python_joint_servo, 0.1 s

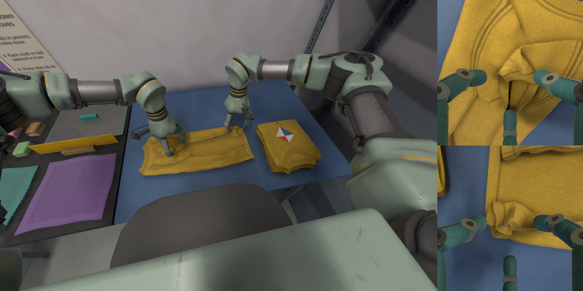R joints 89 31 -101 86 -117 97 135, 541 -178 50, -5 -1 -100, 35 94 -2, 62, tips 0 -39 146, 34 20 147, -34 20 147. L joints 95 25 -109 99 -109 85 103, 482 90 53, -5 -3 -100, 56 83 -5, 62, tips 0 39 147, 34 -20 147, -34 -20 147. Torso joints 327. Base. Head -12 54. Camera 98 -15 552, 57 -12 -82, -20 -98 0
right.servo_j([1.557, 0.550, -1.754, 1.505, -2.048, 1.695, 2.359])
right.gripper.move(0.062)
right.move_thumb(0.000, -0.039, 0.146)
right.move_index(0.034, 0.020, 0.147)
right.move_middle(-0.034, 0.020, 0.147)
left.servo_j([1.663, 0.430, -1.904, 1.728, -1.905, 1.488, 1.800])
left.gripper.move(0.062)
left.move_thumb(0.000, 0.039, 0.147)
left.move_index(0.034, -0.020, 0.147)
left.move_middle(-0.034, -0.020, 0.147)
torso.move(0.327)
base.move(0.000, 0.000, 0.000)
head.move(-0.202, 0.950)

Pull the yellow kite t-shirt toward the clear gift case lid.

right.servo_j([1.558, 0.544, -1.760, 1.480, -2.030, 1.715, 2.335])
right.gripper.move(0.065)
right.move_thumb(0.000, -0.041, 0.146)
right.move_index(0.035, 0.021, 0.147)
right.move_middle(-0.035, 0.020, 0.147)
left.servo_j([1.668, 0.421, -1.914, 1.685, -1.853, 1.484, 1.553])
left.gripper.move(0.065)
left.move_thumb(0.000, 0.041, 0.147)
left.move_index(0.036, -0.021, 0.147)
left.move_middle(-0.036, -0.021, 0.147)
head.move(-0.204, 0.950)
